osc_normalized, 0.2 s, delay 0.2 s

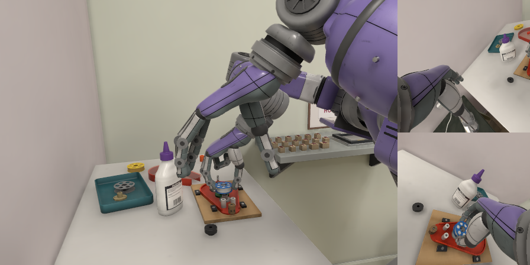R 450 -18 955, 0 0 -100, 98 -22 0, 34, tips 15 22 124, 24 70 125, 6 71 125, -10 42 56. L 458 285 1108, 0 0 -100, -98 20 0, 96, tips 15 12 123, 21 -106 124, 4 -106 125, -13 -107 122. Base. Camera 491 721 1261, 1 -97 -23, -100 0 -5

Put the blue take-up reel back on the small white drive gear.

[-0.001, 0.000, -0.017, 0.000, 0.000, 0.000, 0.61, 0.000, 0.000, 0.000, 0.000, 0.000, 0.000, 0.000, 0.000, 0.000, 0.000, 0.000, 0.000, 0.000, 0.000, 0.000, 0.000, 0.000, 0.000, -1.00, 0.000, 0.000, 0.000, 0.000, 0.000, 0.000, 0.000, 0.000, 0.000, 0.000, 0.000, 0.000, 0.000, 0.000, 0.000]
